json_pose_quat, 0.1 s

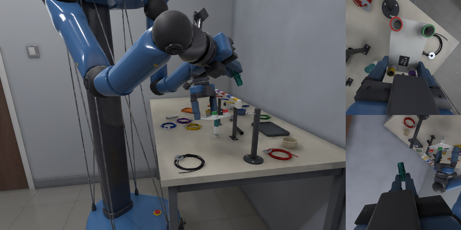R 626 -8 349, 4 93 -36, -86 -15 -49, 15. L 417 164 146, 23 -6 -97, -25 -97 0, 79. Base. Camera 905 -506 392, -68 67 -28, 71 71 -3
{"right": {"position": [0.626, -0.008, 0.349], "rotation": [0.502, -0.710, 0.418, 0.265], "gripper": 0.015}, "left": {"position": [0.417, 0.164, 0.146], "rotation": [0.016, 0.985, -0.125, 0.120], "gripper": 0.079}, "base": [0.000, 0.000, 0.000]}

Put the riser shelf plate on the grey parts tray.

{"right": {"position": [0.611, 0.021, 0.350], "rotation": [0.499, -0.715, 0.412, 0.267], "gripper": 0.000}, "left": {"position": [0.440, 0.174, 0.164], "rotation": [-0.001, 0.970, -0.192, 0.149], "gripper": 0.069}}
